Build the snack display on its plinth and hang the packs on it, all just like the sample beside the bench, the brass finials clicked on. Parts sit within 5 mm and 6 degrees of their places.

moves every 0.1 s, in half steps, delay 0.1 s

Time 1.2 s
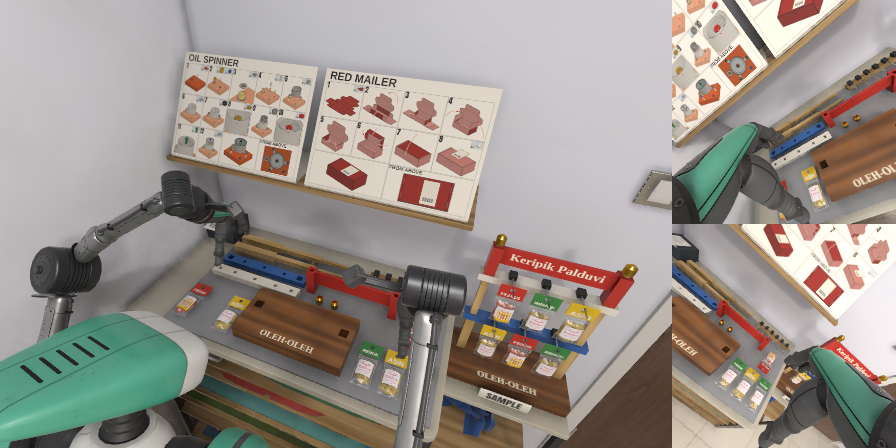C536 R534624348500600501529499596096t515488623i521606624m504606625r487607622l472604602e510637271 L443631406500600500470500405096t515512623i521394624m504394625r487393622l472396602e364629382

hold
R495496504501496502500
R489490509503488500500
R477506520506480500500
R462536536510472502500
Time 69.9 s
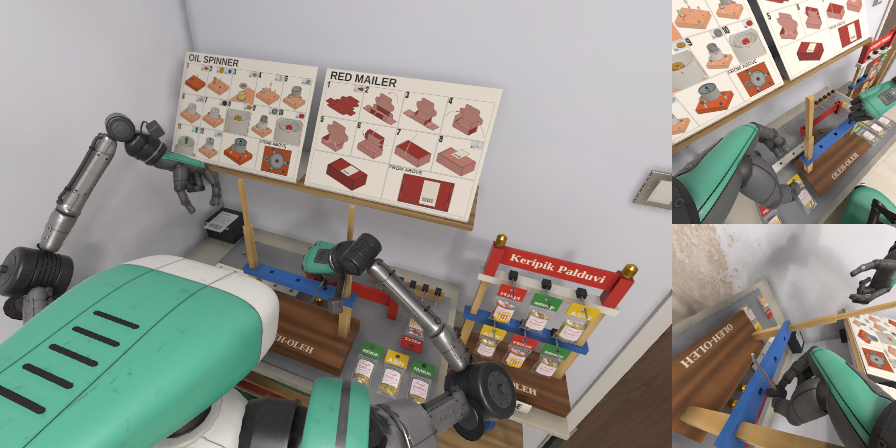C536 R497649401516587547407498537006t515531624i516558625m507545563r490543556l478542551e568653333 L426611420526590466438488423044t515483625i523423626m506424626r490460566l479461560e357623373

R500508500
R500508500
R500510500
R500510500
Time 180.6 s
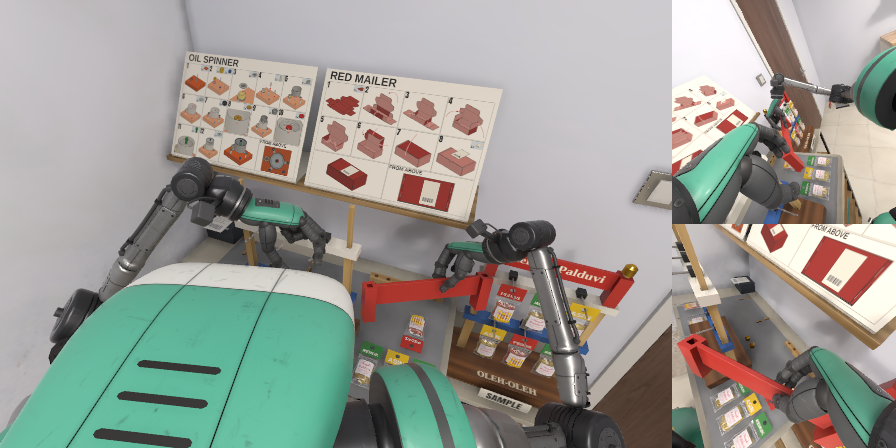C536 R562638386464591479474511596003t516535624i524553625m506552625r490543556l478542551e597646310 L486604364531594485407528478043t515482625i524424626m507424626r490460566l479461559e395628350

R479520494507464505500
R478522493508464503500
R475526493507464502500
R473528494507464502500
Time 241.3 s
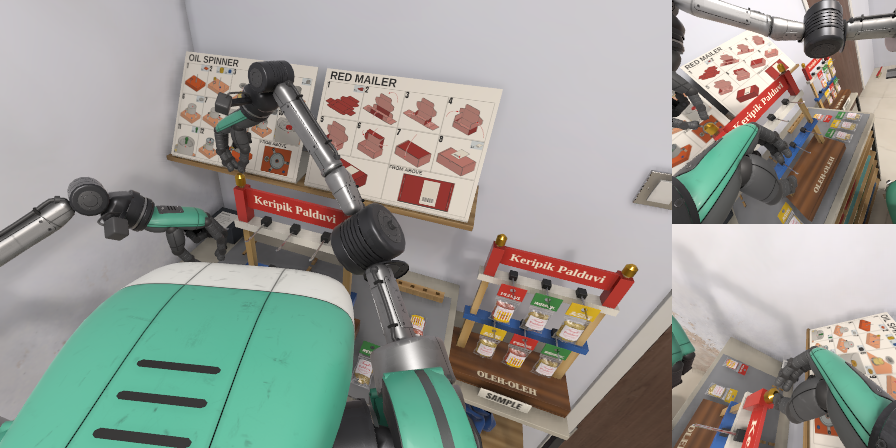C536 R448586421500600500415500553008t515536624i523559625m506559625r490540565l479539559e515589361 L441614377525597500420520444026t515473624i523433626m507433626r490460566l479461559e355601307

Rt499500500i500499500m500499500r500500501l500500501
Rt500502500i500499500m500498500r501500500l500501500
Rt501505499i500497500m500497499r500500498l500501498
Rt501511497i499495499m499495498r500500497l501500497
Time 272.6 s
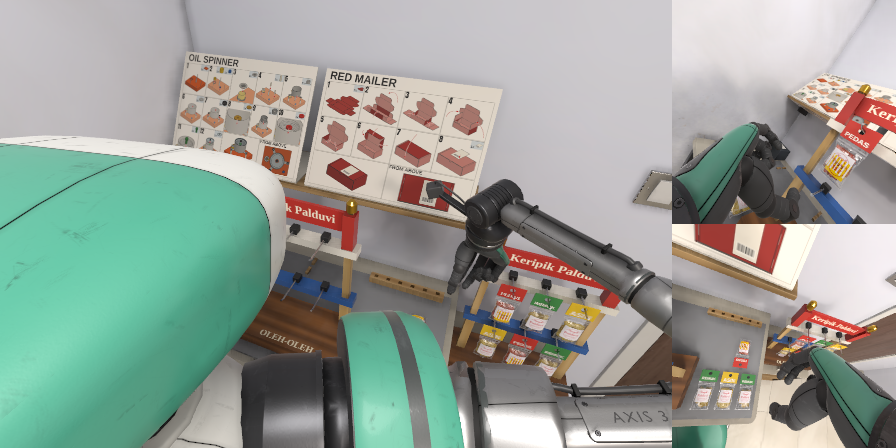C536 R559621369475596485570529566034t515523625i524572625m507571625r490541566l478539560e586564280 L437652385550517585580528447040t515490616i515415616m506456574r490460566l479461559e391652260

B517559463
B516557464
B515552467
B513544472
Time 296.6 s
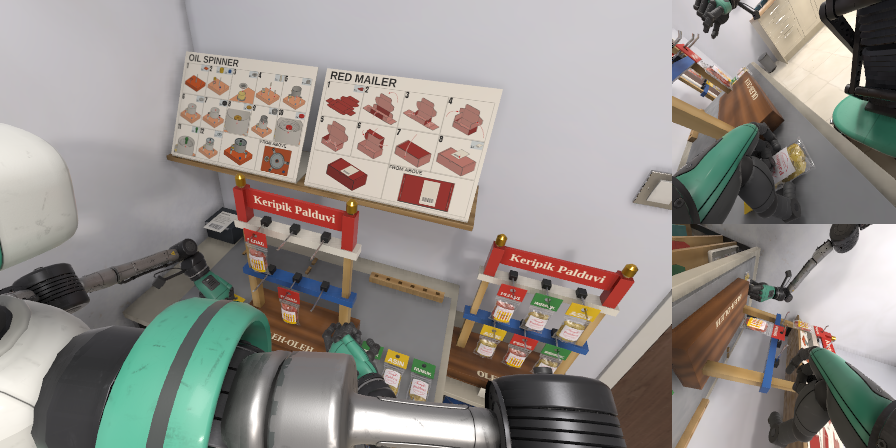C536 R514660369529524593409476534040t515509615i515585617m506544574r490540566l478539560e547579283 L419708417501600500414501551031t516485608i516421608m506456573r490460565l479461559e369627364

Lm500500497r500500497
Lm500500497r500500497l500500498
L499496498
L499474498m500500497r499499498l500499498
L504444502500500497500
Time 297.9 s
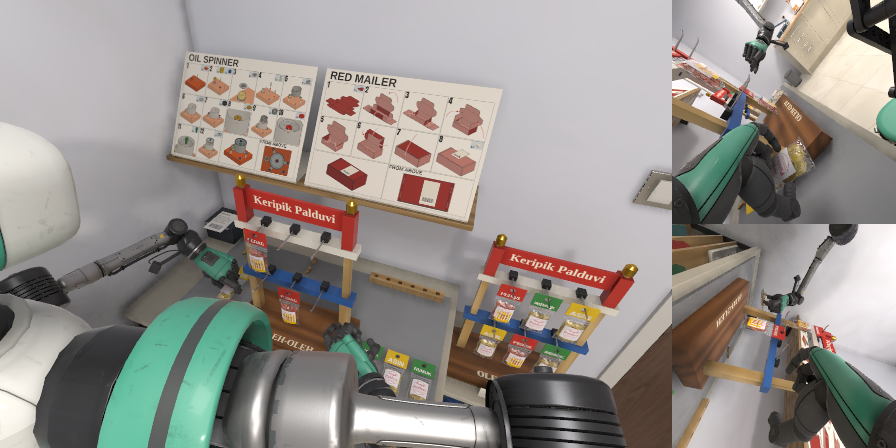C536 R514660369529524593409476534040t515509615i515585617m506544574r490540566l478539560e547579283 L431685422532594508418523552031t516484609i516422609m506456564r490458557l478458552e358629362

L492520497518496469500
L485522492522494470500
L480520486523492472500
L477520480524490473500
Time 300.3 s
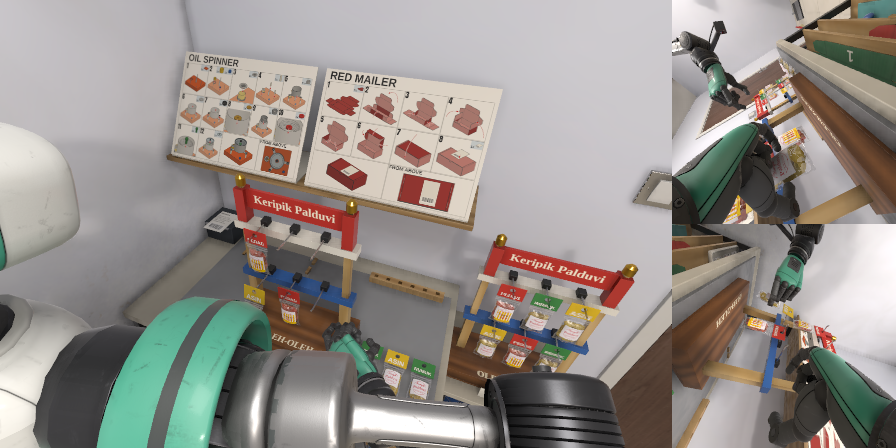C536 R514660370529524593409476534040t515509615i515585617m506544574r490540566l478539560e547579283 L453676393538518591408501538031t515484609i516422609m506455563r489457556l478458551e354656300

L497500500503500497500
L494504502506498495500
L497506508
L501504513
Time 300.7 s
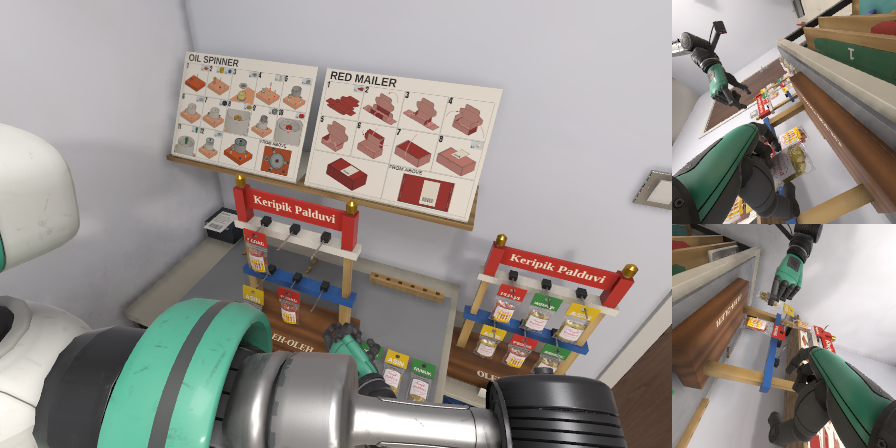C536 R514660369529524593409476534040t515509615i515585617m506544574r490540566l478539560e547579282 L453676392537515592407502538031t515484609i516422609m506455563r489457556l478458551e350656303

L505504514
L508504515
L509504519t501494498
L508502522
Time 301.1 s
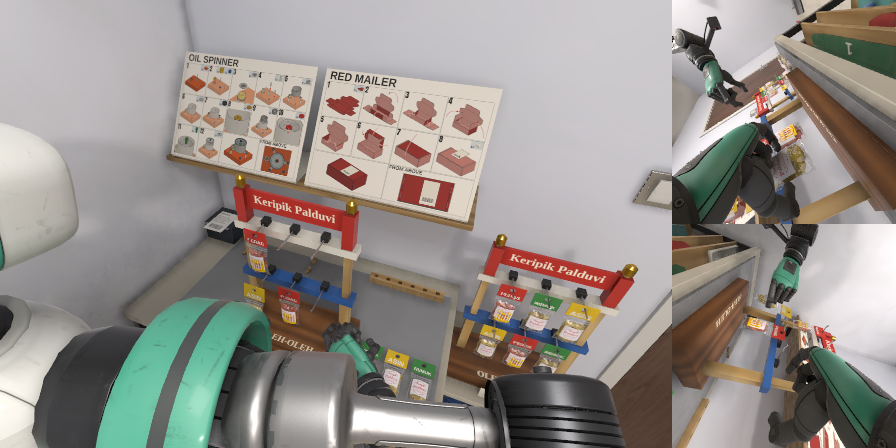C536 R514660369529524593409476534040t515509615i515585617m506544574r490540566l478539560e547579283 L454677396537514592407502537031t515484609i516422609m506455563r489457556l478458551e351656307

L508502522
L507502520
L506502516
L505500512
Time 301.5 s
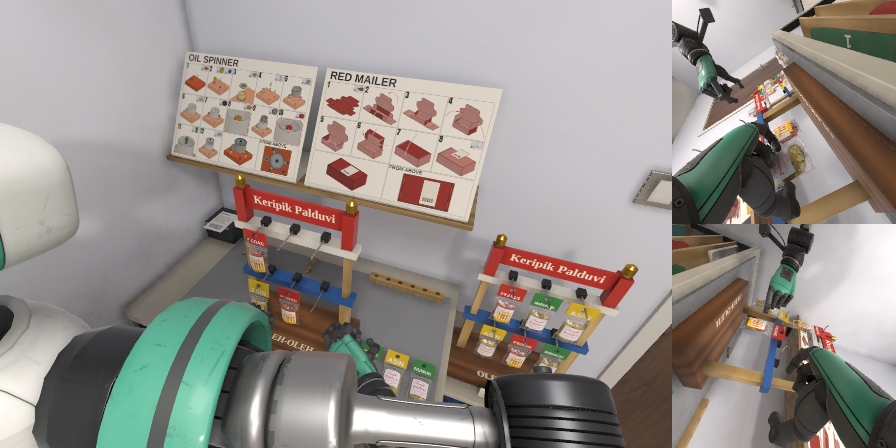C536 R514660369529524593409476534040t515509615i515585617m506544574r490540566l478539560e547579282 L456678400537514592407502537031t516484608i516422609m506455563r489457556l478458551e353656311

L502500506
hold
hold
hold
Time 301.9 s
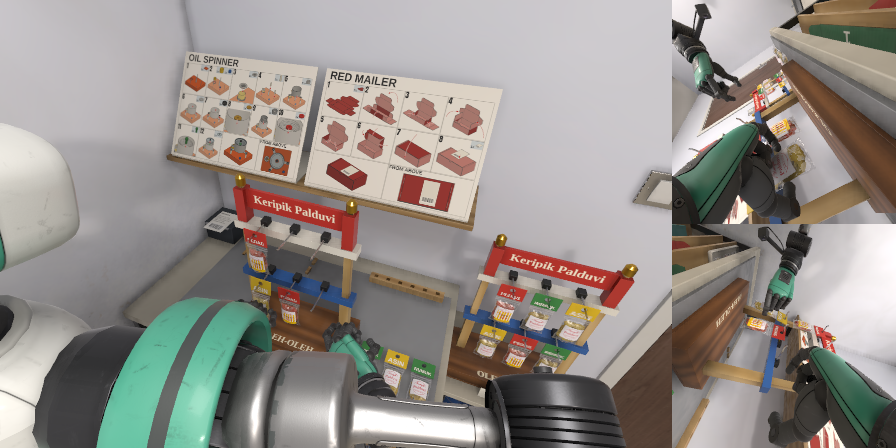C536 R514660369529524593409476534040t515509615i515585617m506544574r490540566l478539560e547579282 L456678402537514592407502537031t516484608i516422609m506455563r489457556l478458551e354656312

L501500502501500502500
L501502502503500503500
L501504502503500503500
L498504501t500495500i500505499
Lt500498500i500502500
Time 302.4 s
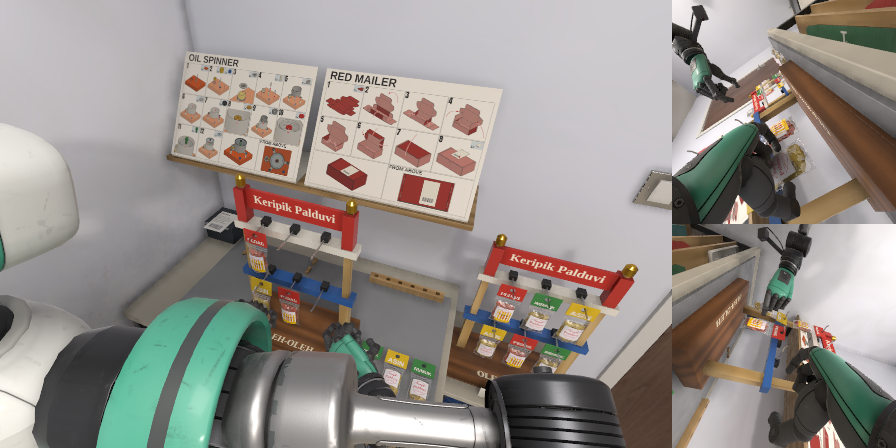C536 R514660369529524593409476534040t515509615i515585617m506544574r490540566l478539560e547579282 L456678402537513592407500537031t516484608i516422609m506455563r489457556l478458551e354656312

L499502498t500501501i500500501
Lt500502502i500498503
L500500500t500503504i500498504
Lt500505507i500495507m500501502r500501502l500500501
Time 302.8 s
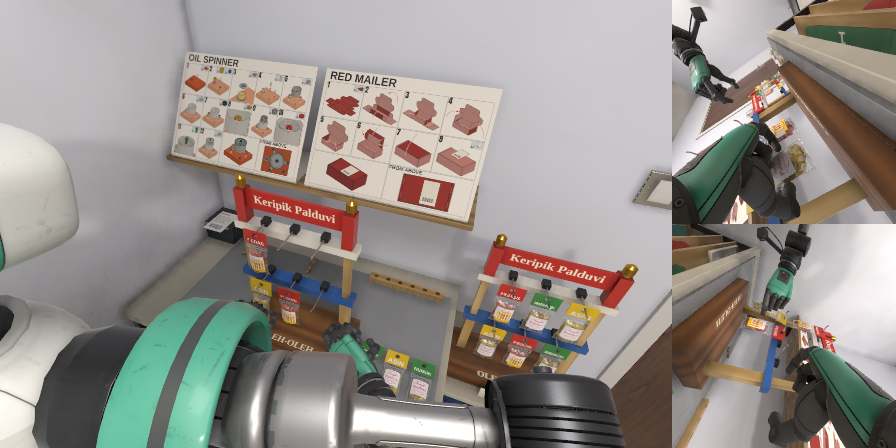C536 R514660369529524593409476534040t515509615i515585617m506544574r490540566l478539560e547579282 L456679402537513592407500537032t516485609i516421611m506455563r489457556l478458551e354656312

Lt500504505m500501505r500501504l501502503
Li500497503m500500506l501502506
Lt500502501m500500506r500501506l500501503
Lm500500506l500500502
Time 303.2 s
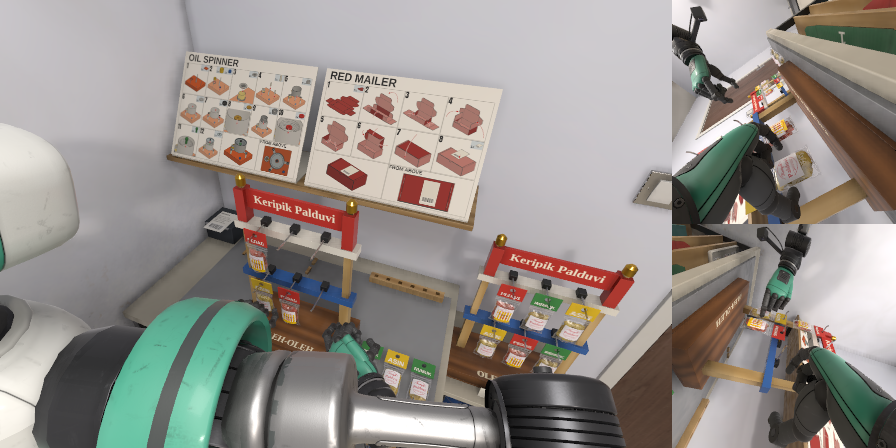C536 R514660369529524593409476534040t515509615i515585617m506544574r490540566l478539560e547579282 L456679402537513592407500537039t516490615i516416617m506456568r490459559l478460554e354656312

Lm500501505r500501505l500500502
Lt499500500r500500502
Lr500500502
Ll501500501
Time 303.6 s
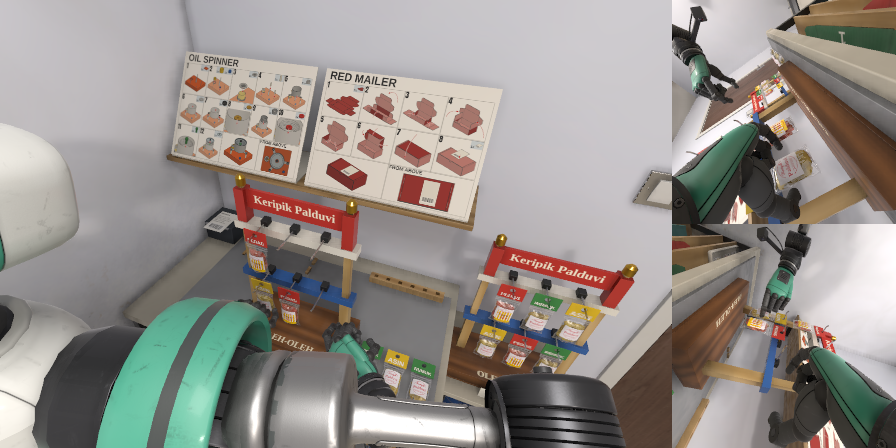C536 R514660369529524593409476534040t515509615i515585617m506544574r490540566l478539560e547579282 L456679402537513592407500537040t515491616i516416617m506456574r490460565l478460557e354656312

Ll501500501
hold
Ll500501501
hold
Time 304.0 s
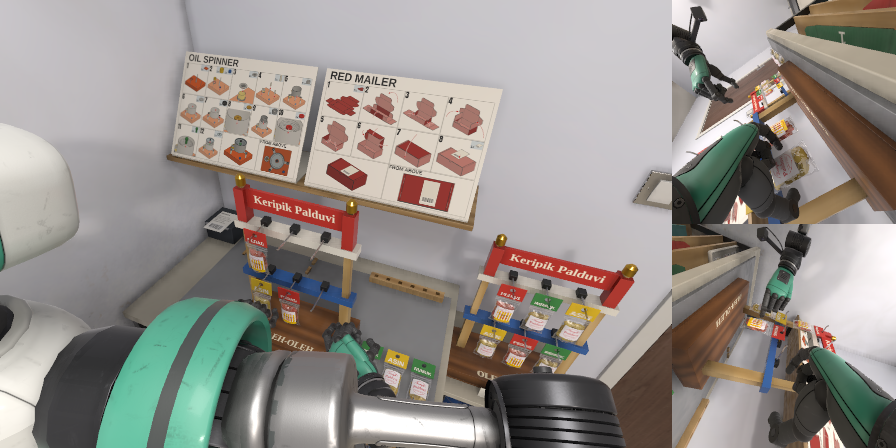C536 R514660369529524593409476534040t515509615i515585617m506544574r490540566l478539560e547579282 L456679402537513592407500537040t515491616i516416617m506457574r490460566l479460559e354656312

hold
hold
hold
Ll501500500
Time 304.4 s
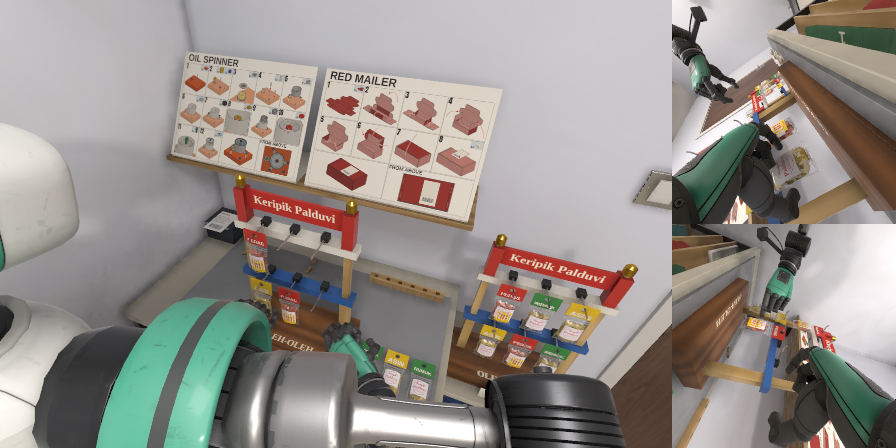C536 R514660369529524593409476534040t515509615i515585617m506544574r490540566l478539560e547579282 L456679402537513592407500537040t515491616i516416617m506457574r490460566l478461559e354656312

hold
hold
hold
hold
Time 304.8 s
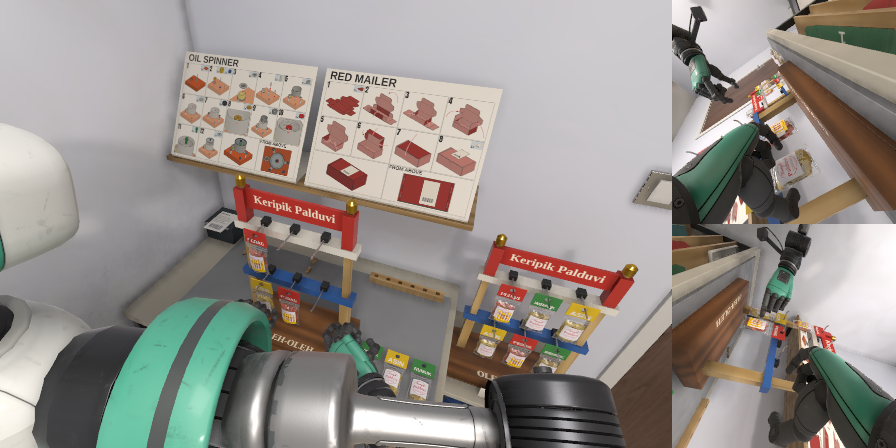C536 R514660369529524593409476534040t515509615i515585617m506544574r490540566l478539560e547579282 L456679402537513592407500537040t515491616i516416617m506457574r490460566l479461559e354656312

hold
hold
hold
hold
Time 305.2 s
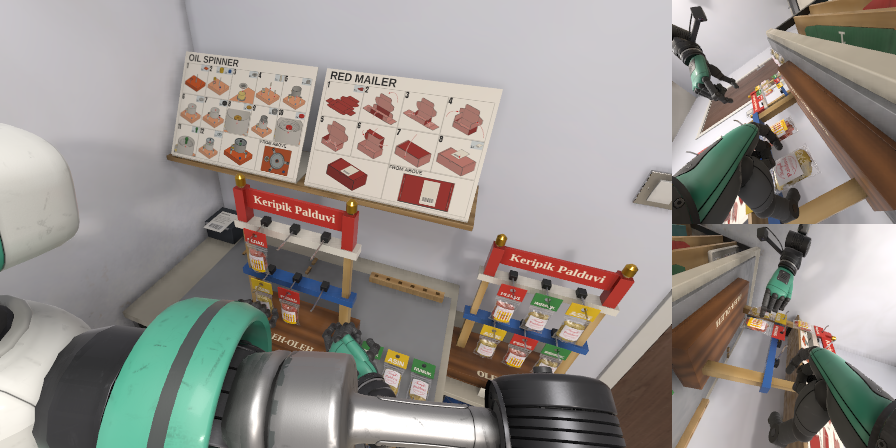C536 R514660369529524593409476534040t515509615i515585617m506544574r490540566l478539560e547579282 L456679402537513592407500537040t515491616i516416617m506457574r490460566l479461559e354656312

hold
hold
hold
hold
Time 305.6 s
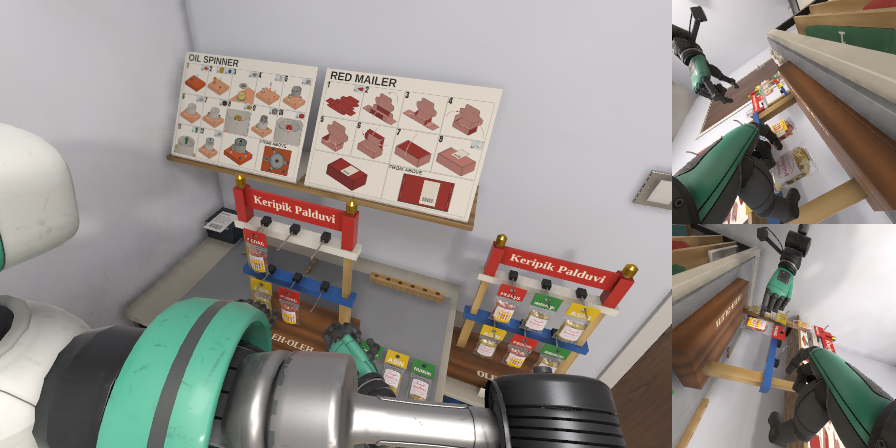C536 R514660369529524593409476534040t515509615i515585617m506544574r490540566l478539560e547579282 L456679402537513592407500537040t515491616i516416617m506457574r490460566l479461559e354656312

hold
hold
hold
hold
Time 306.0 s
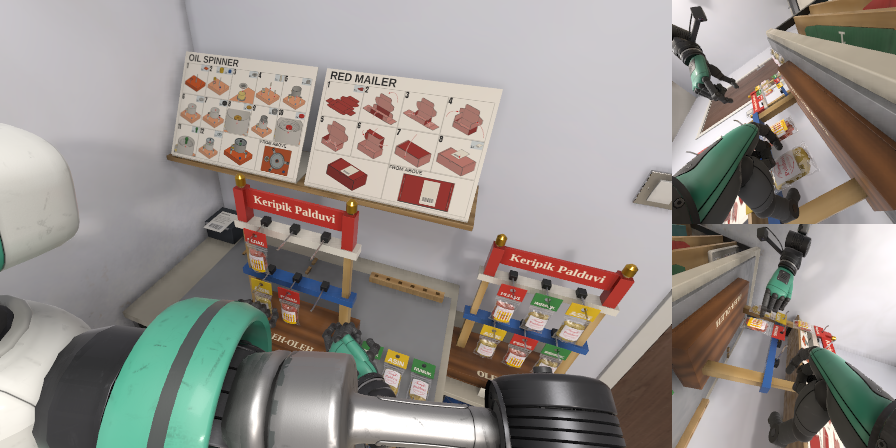C536 R514660369529524593409476534040t515509615i515585617m506544574r490540566l478539560e547579282 L456679402537513592407500537040t515491616i516416617m506457574r490460566l479461559e354656312

hold
hold
hold
hold
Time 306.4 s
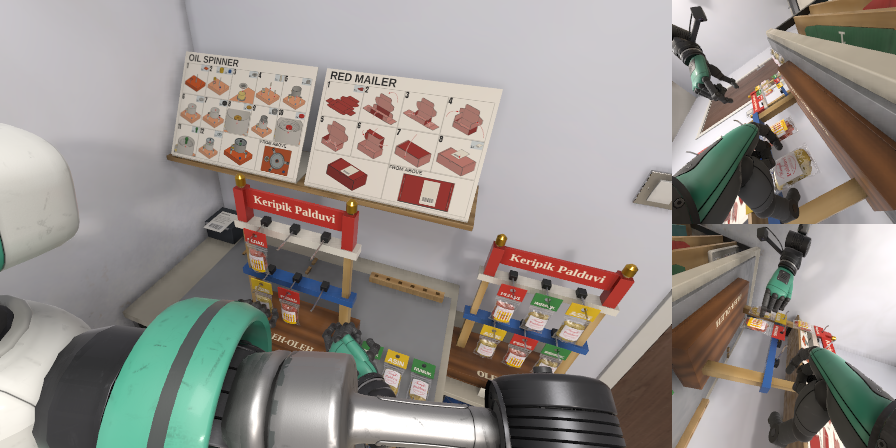C536 R514660369529524593409476534040t515509615i515585617m506544574r490540566l478539560e547579282 L456679402537513592407500537040t515491616i516416617m506457574r490460566l479461559e354656312

hold
R500502497500506506500 L493496480t500500499i499500499
R498506494501514513500 L484494461
R497516497502520517500 L477492446499500498500i500500499
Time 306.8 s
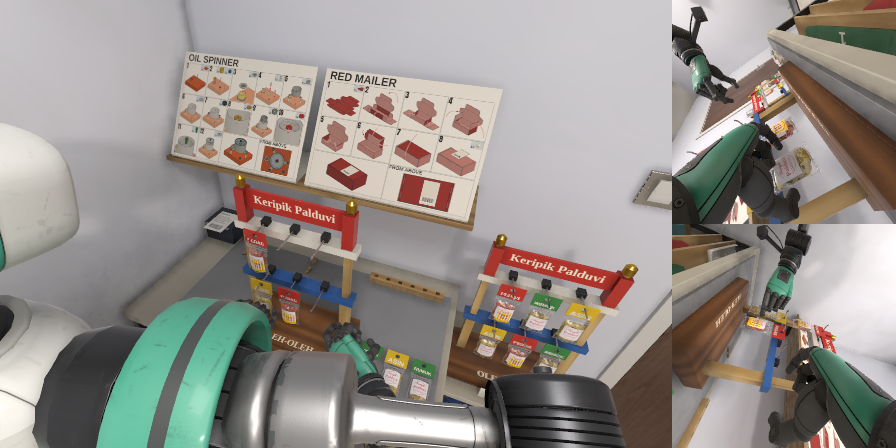C536 R514660369530525592410475536040t515509615i515585617m506544574r490540566l478539560e547579283 L456679401537513592407500537040t515491616i515416617m506457574r490460566l479461559e353656311

R497526503503526521500 L470488441496498495500
R500532506503528524500 L451480447489492488500e462488432
R502534506504530526500 L432472459483486480500e461482422
R502530506504530526500 L418466473479484476500e457474429
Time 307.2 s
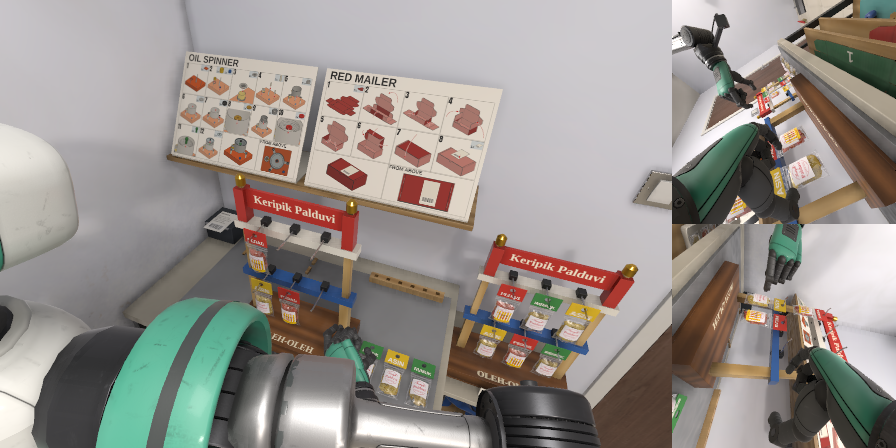C536 R514665369542529586423460550040t515509615i515585617m506544574r490540566l478539560e548588284 L448676389535516592406506535040t515491615i515416616m506457574r490460566l479461559e346655299

R501526502503530524500 L410458486478484474500e453470437
R502524499503528524500 L407452494478484474500e456466443
R502524499504528526500 L405454498479482476500e460464445
R502520496504530526500 L403456502479482476500e467462444
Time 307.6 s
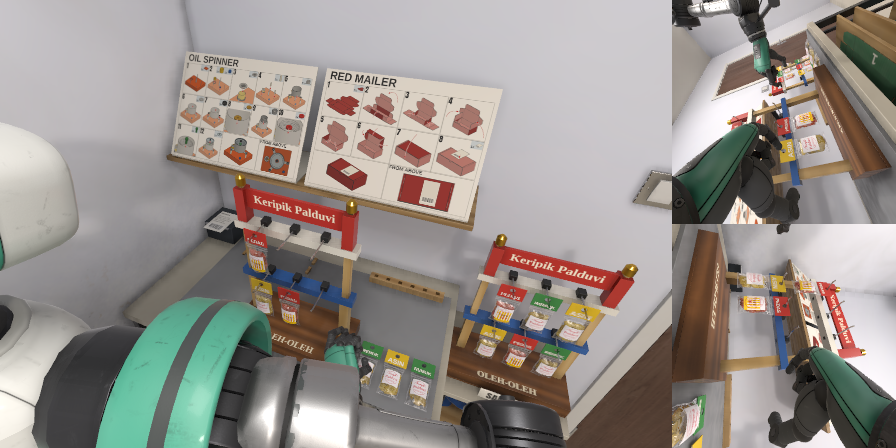C536 R515672369553536577445446563040t515509615i515585617m506544574r490540566l478539560e546599286 L429668384529526592406527521040t515491615i515416616m506457574r490460566l479461559e336648286

R502518493504530526500 L402462503478482474500e477464443
R503516492504528526500 L400470505476482476500e488466444
R503514492503528524500 L402482506477482477500e498470446
R502514490503530524500 L403496508479482476500e509474450
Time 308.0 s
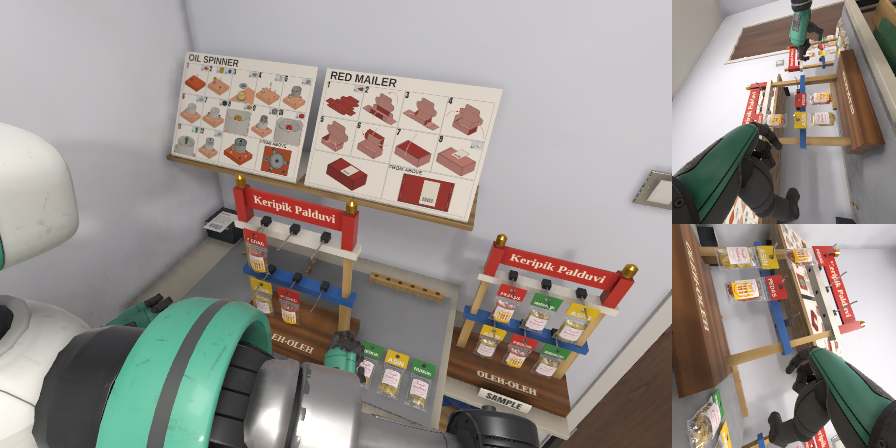C536 R516676368560545566471435571040t515509615i515585617m506544574r490540566l478539560e544608288 L408660385523537590411546503040t515491615i515416616m506457574r490460566l479461559e329640274

R504516489504530526500 L403512508478482474500e517480456
R505514488504530526500 L409530508478482474500
R507514486503528524500 L417544509479484476500
R505516488503528524500 L440542507483486483500
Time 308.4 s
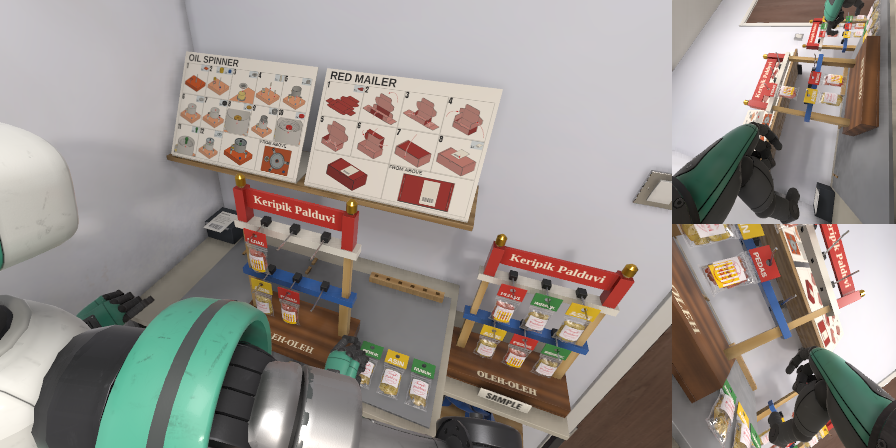C536 R517680365564556553501430572040t515509615i515585617m506544574r490540566l478539560e542613289 L387663386520548585422560484040t515491615i515416616m506457574r490460566l479461559e331635265

R506516489501530526500 L466530503488490489500
R508518488501530526500 L486514502495494494500
R509518486501528526500 L496504501
R508518488503528524500
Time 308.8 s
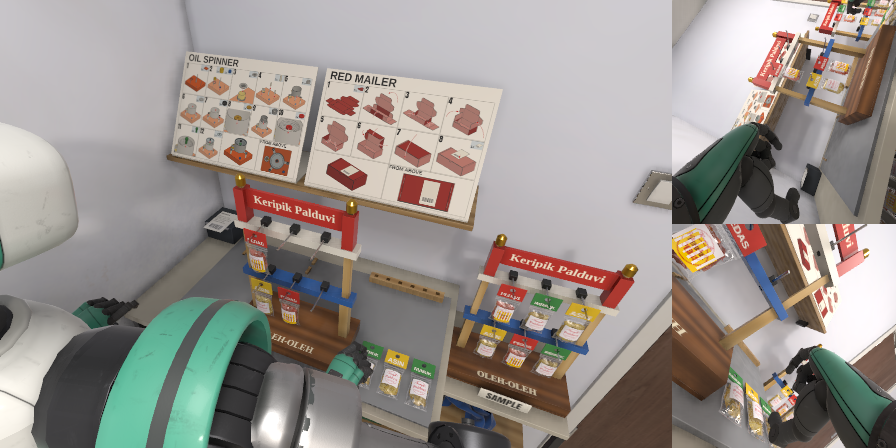C536 R519684361562567541529432568040t515509615i515585617m506544574r490540566l478539560e540617289 L378670386519554582429566473040t515491615i515416616m506457574r490460566l479461559e334636264

R508516491503528524500e497508508
R506512495502522520500
R503508497501514513500
R502504499500508506500
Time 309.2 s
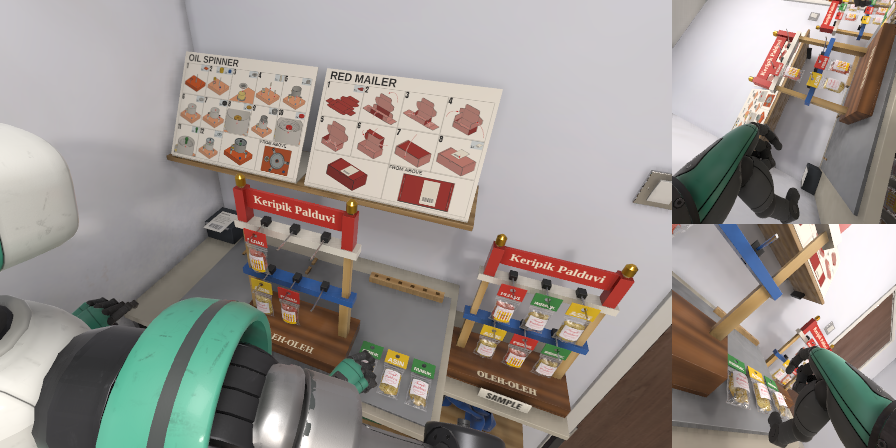C536 R520688359556577531553438558040t515509615i515585617m506544574r490540566l478539560e539619290 L378670386519554582430566473040t515491615i515416616m506457574r490460566l479461559e334636264

hold
hold
R500498500
hold
B499499495
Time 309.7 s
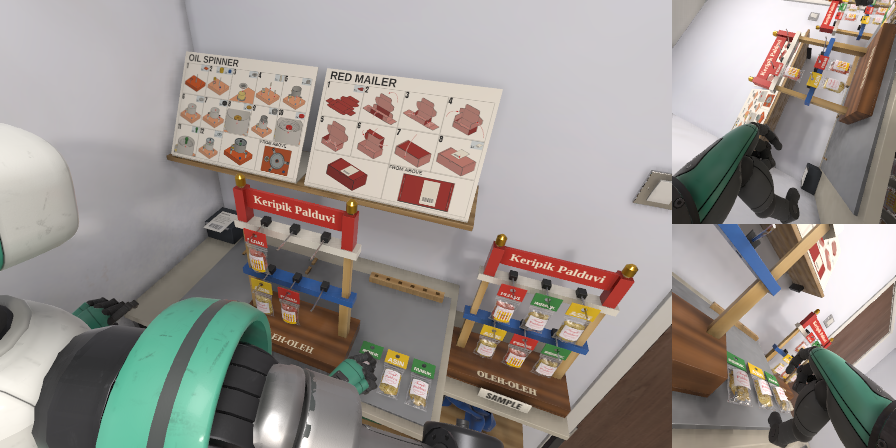C536 R520689359555578529556440556040t515509615i515585617m506544574r490540566l478539560e539620290 L378670386519554582430566473040t515491615i515416616m506457574r490460566l479461559e334636264

B496494482
B491487464
B486482449
B484479441
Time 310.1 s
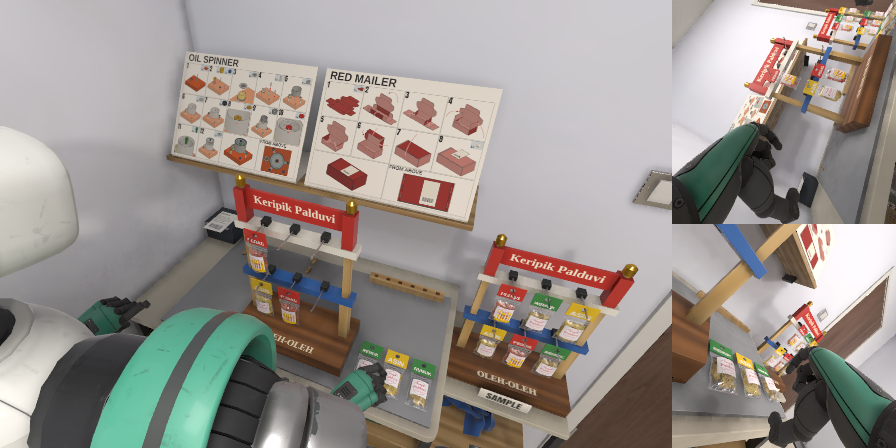C536 R527689349557578524560440552040t515509615i515585617m506544574r490540566l478539560e541620281 L388670387525554580428566478040t515491615i515416616m506457574r490460566l479461559e335636266

B484479441
B486481448
B490486461
B495493478
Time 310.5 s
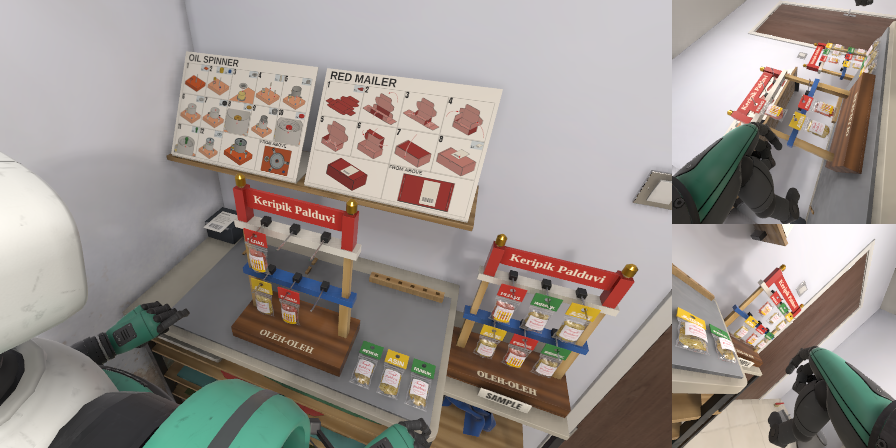C536 R543689321560578515568440541040t515509615i515585617m506544574r490540566l478539560e544620253 L412669381538554576425565491040t515491615i515416616m506457574r490460566l479461559e339636273

hold
hold
hold
hold
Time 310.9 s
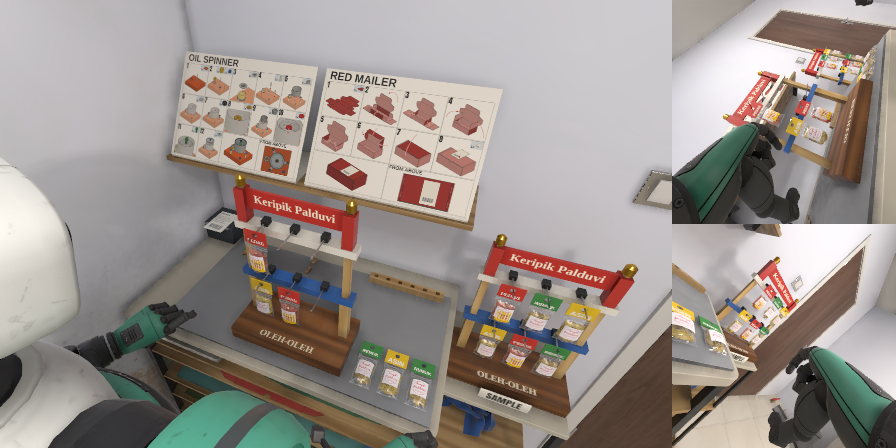C536 R544689318561578513569440540040t515509615i515585617m506544574r490540566l478539560e544620247 L414670382540554574425566492040t515491615i515416616m506457574r490460566l479461559e340636275

hold
Rt500498504i500503505
Rt501494508i500509508
Rt500486508i500513507
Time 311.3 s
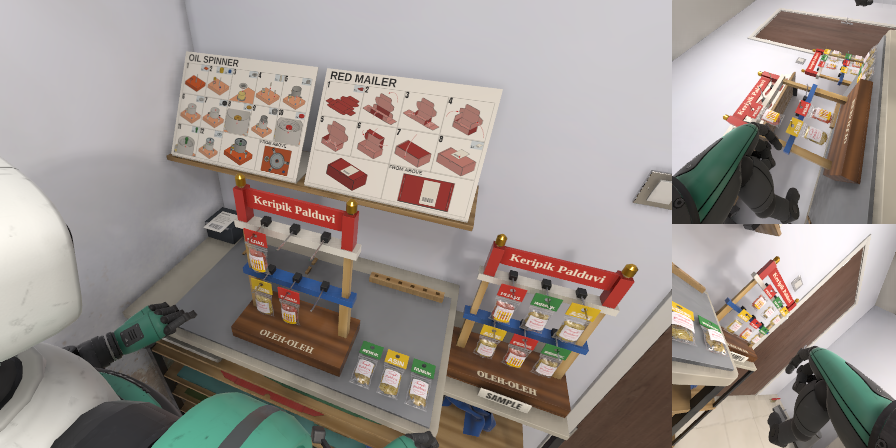C536 R544689318561578513569440540042t515508618i515587620m506544574r490540566l478539560e544620247 L415670381540554574425566492040t515491615i515416616m506457574r490460566l479461559e340636275

Rt498484504i500511503
Rt501489501i500509500
Rt500493499
hold
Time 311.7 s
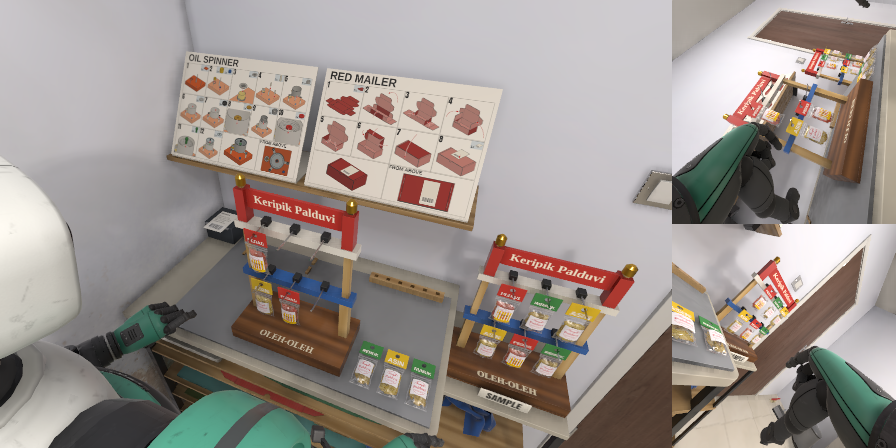C536 R544689318561578513569440540066t515492624i515603625m506544574r490540566l478539560e544620247 L414670382540554574425566492040t515491615i515416616m506457574r490460566l479461559e340636275

Rt500498500
hold
hold
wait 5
R504498510502502499500
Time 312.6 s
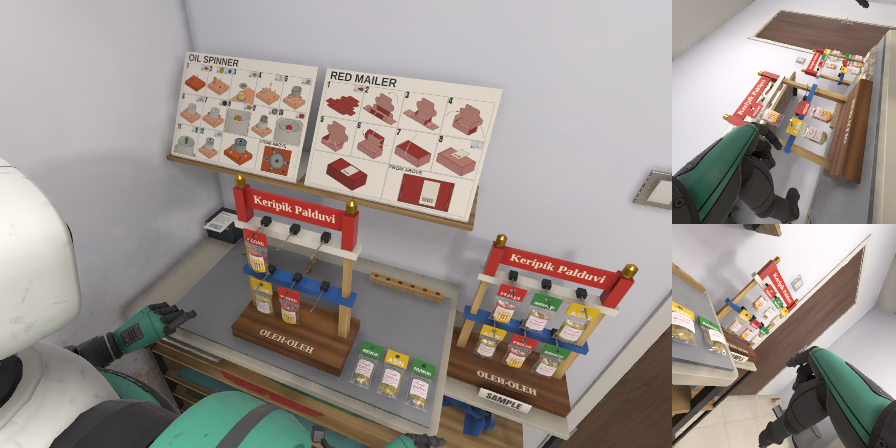C536 R544689318561578513569440540069t515489623i515604624m506544574r490540566l478539560e544620247 L414670382540554574425566492040t515491615i515416616m506457574r490460566l479461559e340636275

R514498531504506499500
R526496554508514501500
R537492576511522504500e478544533
R548488594514530507500e469556540
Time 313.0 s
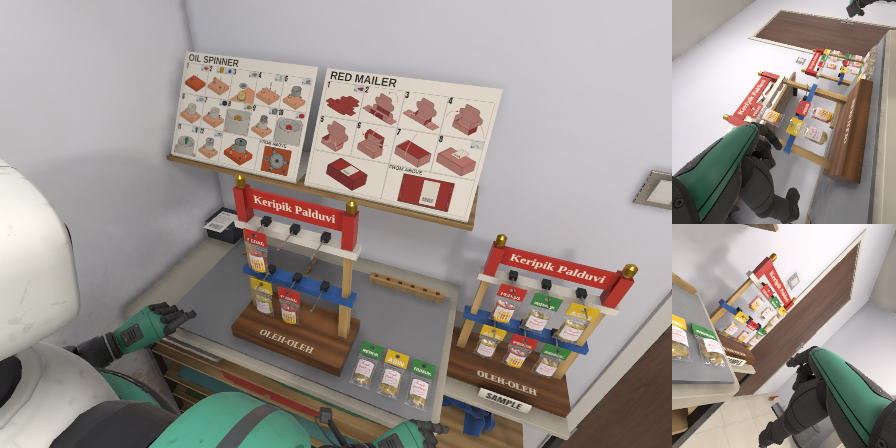C536 R548688326562578512572438532069t515489623i515604624m506544574r490540566l478539560e543623250 L414670381540554574425566492040t515491615i515416616m506457574r490460566l479461559e340636275

R556486597515536511500e462560554
R559484595516542518500e456558565
R555490584515544529500e451554572
R543502571514544538500e445546574
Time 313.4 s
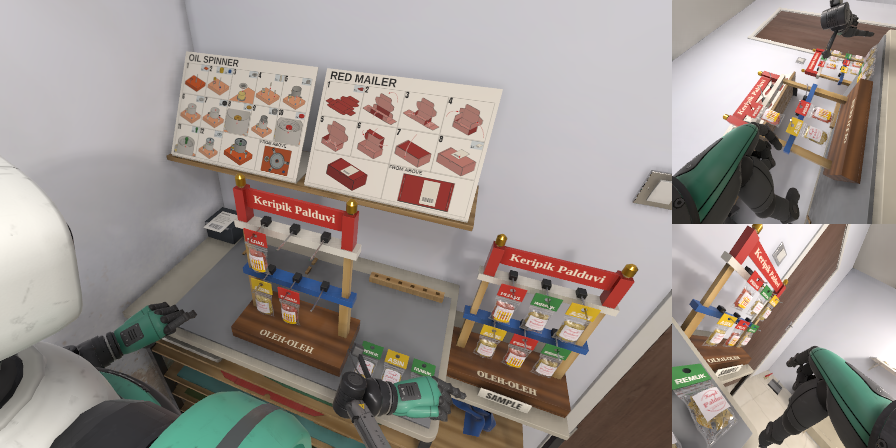C536 R560686346555584504584445503069t515489623i515604624m506544574r490540566l478539560e535635261 L414670382539554574425566492040t515491615i515416616m506457574r490460566l479461559e340636275

R529518557511542543500e444538576
R511528543510538547500e446530571
R495536534508530549500e449522560
R481536527506522543500e456514549
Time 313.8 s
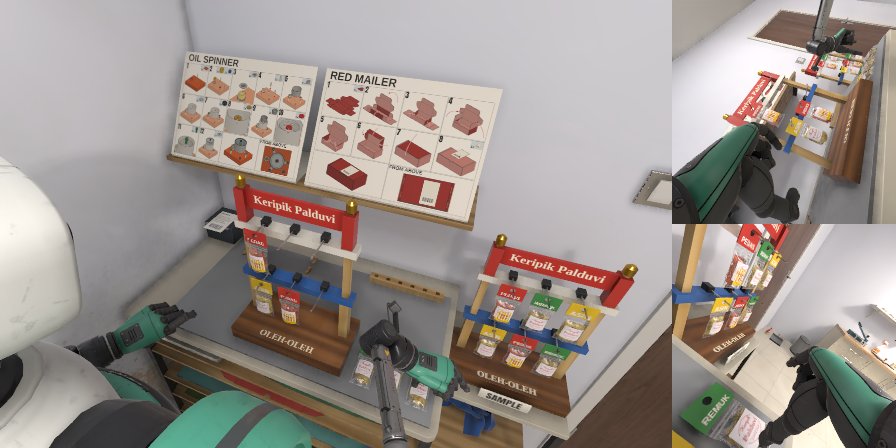C536 R564691357524597499593477472069t515489623i515604624m506544574r490540566l478539560e523644277 L414670382539554574425566492040t515491615i515416616m506457574r490460566l479461559e340636275

R477530520505516533500e465508539
R482520513504510523500e477506523
R491508505
R497502500
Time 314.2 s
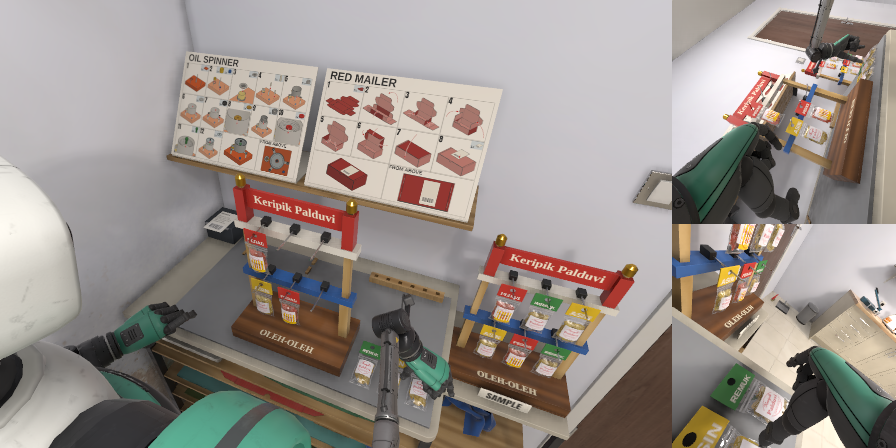C536 R559697361501600501593499462069t515489623i515604624m506544574r490540566l478539560e516646286 L414670382540554574425566492040t515491615i515416616m506457574r490460566l479461559e340636275

R499500498500500500500
R500500500
hold
R507496496501500504500
R519492491502500509500
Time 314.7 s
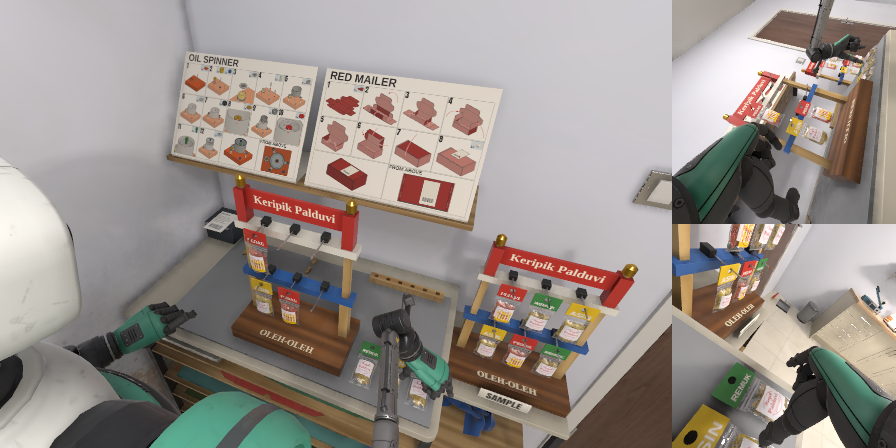C536 R559697361501600501593499462069t515489623i515604624m506544574r490540566l478539560e515646286 L414670382540554574425566492040t515491615i515416616m506457574r490460566l479461559e340636275

R521502490502500509500
R513518494
R506528498
R503528500500500500500
